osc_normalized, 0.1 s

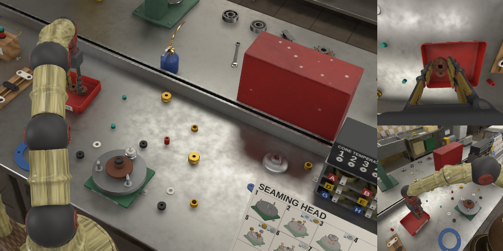R 531 585 85, 0 0 -100, -35 94 0, 40. Base. Camera -287 -689 1467, 52 44 -73, 68 -73 5

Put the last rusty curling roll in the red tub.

[0.004, 0.004, -0.031, 0.000, 0.000, 0.000, 0.52, 0.000, 0.000, 0.000]
